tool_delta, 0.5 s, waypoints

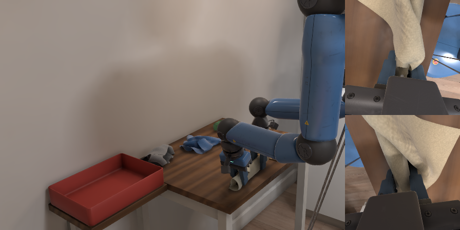R 286 684 1358, 0 100 0, -77 0 63, 26. L 200 681 1247, 21 94 27, 79 0 -62, 25. Base. Camera 702, -2 33 94, 100 5 0

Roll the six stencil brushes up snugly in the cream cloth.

R499501476499499501515 L500500501499500501496 B500500500
